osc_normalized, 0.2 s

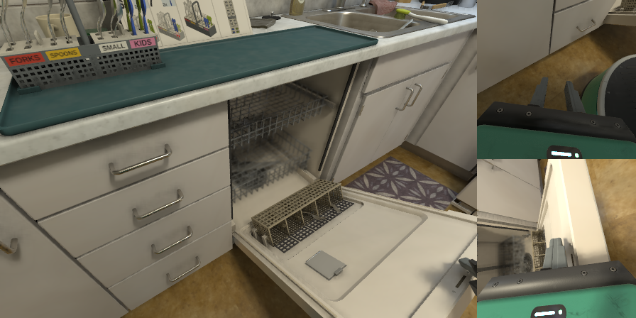R 342 -581 555, 73 -29 -62, -68 -39 -62, 0. L 129 432 410, 72 -20 -66, -26 -97 1, 31. Base. Head -3 41. Camera 135 -5 1109, 75 -4 -66, -6 -100 0

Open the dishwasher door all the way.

[-0.021, -0.009, -0.201, -0.047, 0.089, 0.002, 0.99, 0.002, -0.001, 0.000, 0.000, 0.000, 0.000, 0.43, 0.000, 0.000, 0.000, 0.000, 0.000]
